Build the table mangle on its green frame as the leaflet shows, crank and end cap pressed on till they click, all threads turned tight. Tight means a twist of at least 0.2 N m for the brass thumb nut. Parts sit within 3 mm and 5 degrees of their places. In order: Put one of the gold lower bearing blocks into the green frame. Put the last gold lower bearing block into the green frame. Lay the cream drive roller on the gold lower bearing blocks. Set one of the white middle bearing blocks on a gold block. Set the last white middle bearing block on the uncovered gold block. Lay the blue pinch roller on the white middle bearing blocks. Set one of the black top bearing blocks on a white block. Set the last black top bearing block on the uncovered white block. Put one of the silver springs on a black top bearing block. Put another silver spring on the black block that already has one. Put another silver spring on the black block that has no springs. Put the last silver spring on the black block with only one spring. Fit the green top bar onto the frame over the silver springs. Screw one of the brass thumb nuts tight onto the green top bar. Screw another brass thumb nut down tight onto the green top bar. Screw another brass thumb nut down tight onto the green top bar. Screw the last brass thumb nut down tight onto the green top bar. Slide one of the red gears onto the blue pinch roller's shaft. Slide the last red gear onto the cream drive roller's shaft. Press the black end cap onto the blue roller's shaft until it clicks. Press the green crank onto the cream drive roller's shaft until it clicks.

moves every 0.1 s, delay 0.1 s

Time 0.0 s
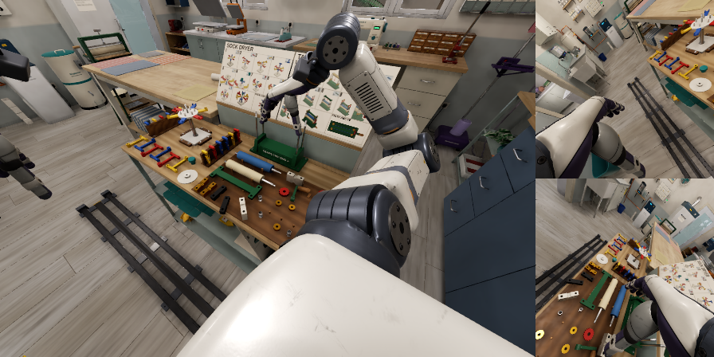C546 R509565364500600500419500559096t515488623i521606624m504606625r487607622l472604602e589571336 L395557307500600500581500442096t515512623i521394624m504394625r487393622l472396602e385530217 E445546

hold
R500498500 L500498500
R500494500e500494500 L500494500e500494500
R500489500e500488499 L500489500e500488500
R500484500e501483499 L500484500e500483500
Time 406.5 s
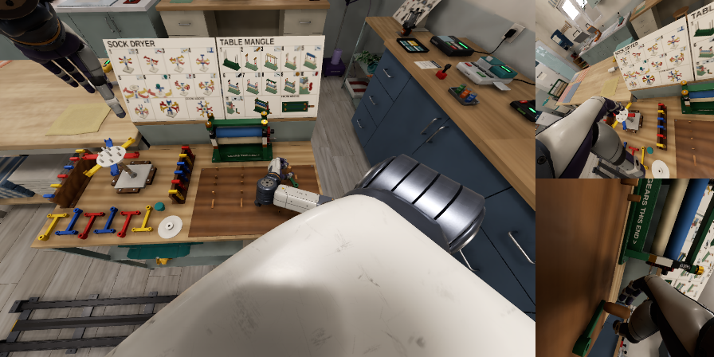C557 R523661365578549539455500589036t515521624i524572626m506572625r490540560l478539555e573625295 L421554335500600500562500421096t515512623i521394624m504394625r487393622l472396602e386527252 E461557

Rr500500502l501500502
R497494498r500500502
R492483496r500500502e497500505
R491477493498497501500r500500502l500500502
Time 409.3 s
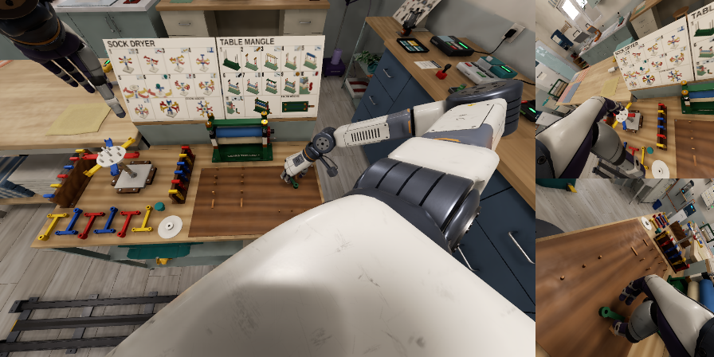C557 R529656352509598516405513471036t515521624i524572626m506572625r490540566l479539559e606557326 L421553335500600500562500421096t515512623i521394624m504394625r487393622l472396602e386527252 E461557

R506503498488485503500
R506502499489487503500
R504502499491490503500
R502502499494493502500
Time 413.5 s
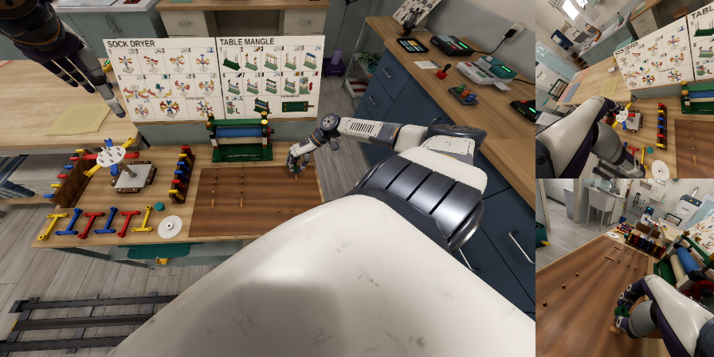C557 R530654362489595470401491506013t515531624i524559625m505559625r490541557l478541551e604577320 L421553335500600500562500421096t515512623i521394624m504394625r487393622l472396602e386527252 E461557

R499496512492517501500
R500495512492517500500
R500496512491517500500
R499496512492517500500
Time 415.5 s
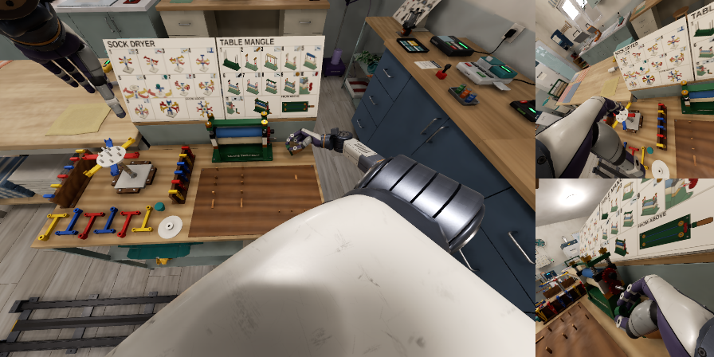C557 R525649392411538473464483592013t515531624i524559625m505559625r490542556l478542550e589608309 L421554335500600500562500421096t515512623i521394624m504394625r487393622l472396602e386527252 E461557

R497503515495511515500e474523495
R497502514495511515500e474520496
R497502514495511514500e472518496
R496503514494511514500
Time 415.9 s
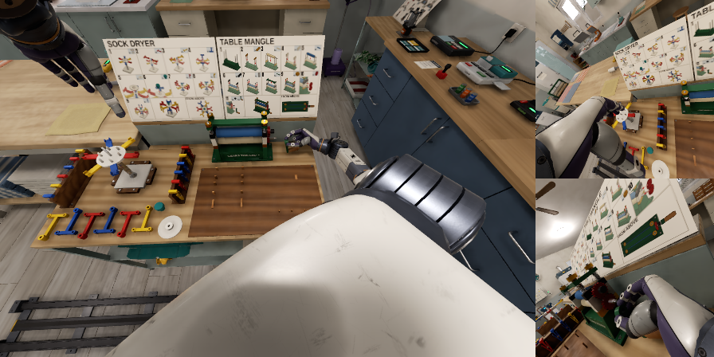C557 R524649398403518484481483597013t515531624i524559625m505559625r490542556l478542550e581615308 L421553335500600500562500421096t515512623i521394624m504394625r487393622l472396602e386527252 E461557

R492502513495511514500
R485501509497508510500
R480501504498504505500
R486499501
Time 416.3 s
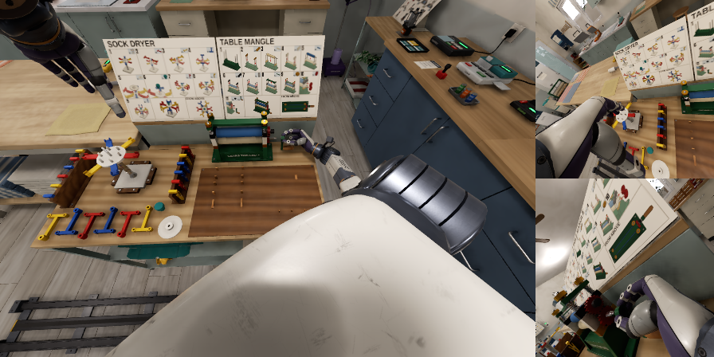C557 R519649403400501496496487599013t515531624i524559625m505559625r490542556l478542550e570621307 L421553335500600500562500421096t515512623i521394624m504394625r487393622l472396602e386527252 E461557

hold
hold
R500500500t501518494m500492497r500501500
hold
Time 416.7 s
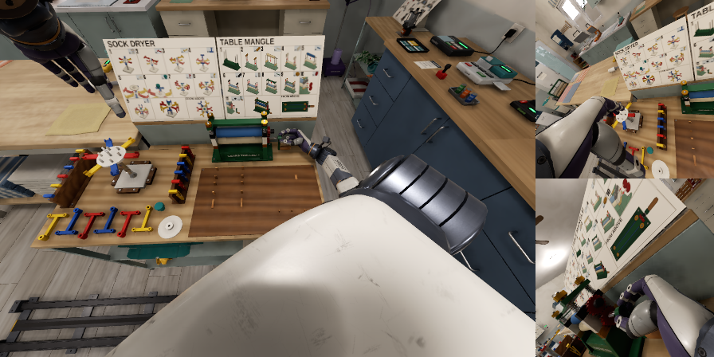C557 R517649403400500497497488599013t515531624i524559625m505559625r490542556l478542550e568622307 L421553335500600500562500421096t515512623i521394624m504394625r487393622l472396602e386527252 E461557

R498500500499501499500
R496500499499501498500
R493500499
R491500499
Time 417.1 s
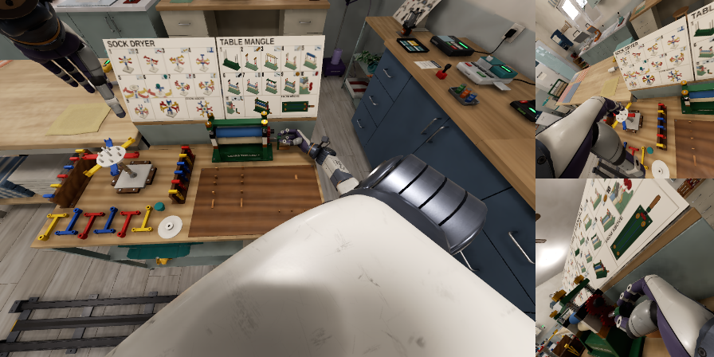C557 R516649403400502498498489599013t515531624i524559625m505559625r490543556l478542550e569622306 L421554335500600500562500421096t515512623i521394624m504394625r487393622l472396602e386527252 E461557

R491500500
R492500500
R495500500
hold
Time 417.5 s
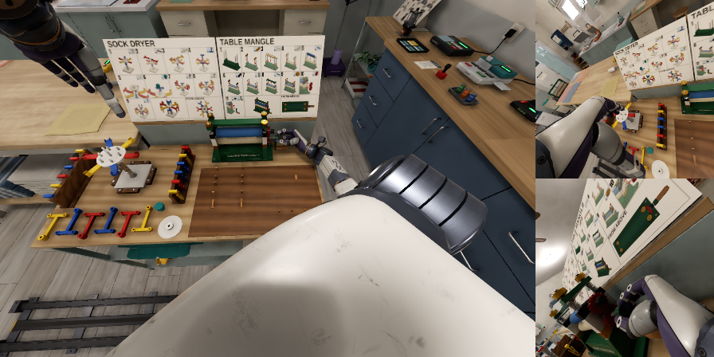C557 R513649403400502498498489599013t515531624i524559625m505559625r490543556l478542550e567623306 L421553335500600500562500421096t515512623i521394624m504394625r487393622l472396602e386527252 E461557

hold
hold
R499499500t502528488i497485493m500487493l500500501
R499497500t504537482i496480491m500483490
R495497500t504538481m500482490
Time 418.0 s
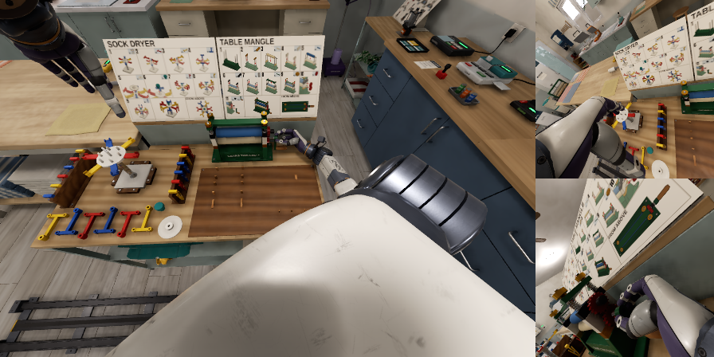C557 R512649403400502498498489599013t514531624i522559625m506559625r490543556l478542551e567623305 L421553335500600500562500421096t515512623i521394624m504394625r487393622l472396602e386527252 E461557

R490498499t505539481i497478491m499482490
R486498499
R483497498t506540480i500480491m497483491l501500500
R483498498500499500500
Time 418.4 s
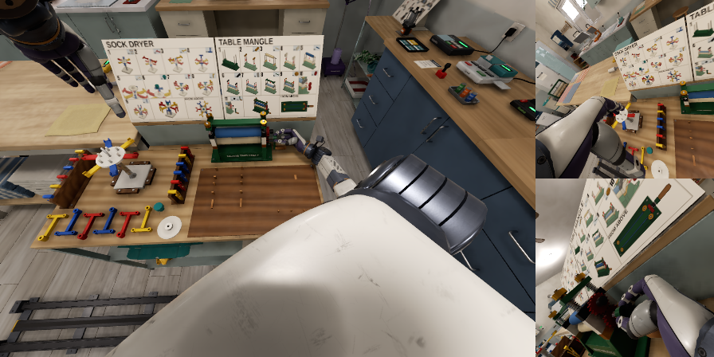C557 R510649403400502499498489599012t512531624i520558625m506558624r490543556l478542551e566623305 L421553335500600500562500421096t515512623i521394624m504394625r487393622l472396602e384527252 E461557

hold
Ri492485494m495483492
hold
hold
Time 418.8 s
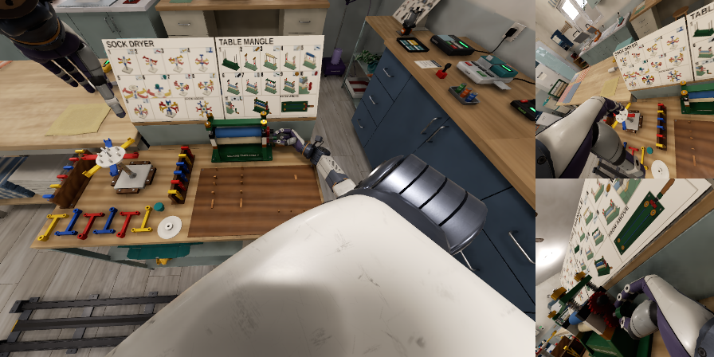C557 R509649403400502499498490599009t506533623i524555624m510557623r490543556l478542551e566623305 L421553335500600500562500421096t515512623i521394624m504394625r487393622l472396602e385527252 E461557

Ri496483492
R488498498
hold
R487497498
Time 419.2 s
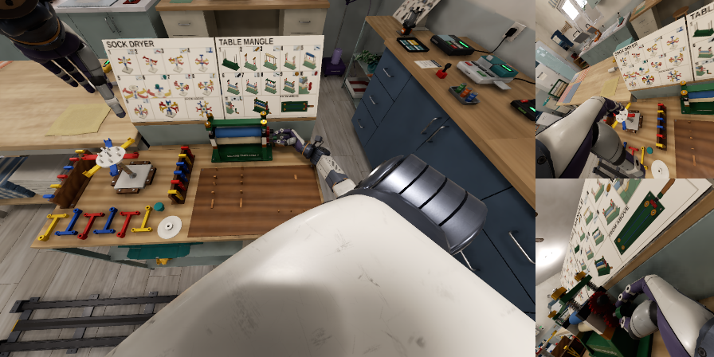C557 R509649403400502499498490599008t506533623i526554624m510557623r490543556l478542551e566623305 L421553335500600500562500421096t515512623i521394624m504394625r487393622l472396602e385527252 E461557

R485497498
hold
hold
R486497497
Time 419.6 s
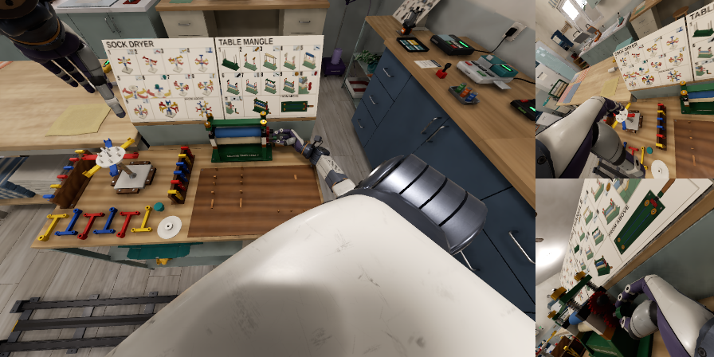C557 R509649403400502499499490599007t505533622i526554624m510557623r490543556l478542551e565623305 L421553335500600500562500421096t515512623i521394624m504394625r487393622l472396602e384527252 E461557

hold
hold
R493498499
R498500500
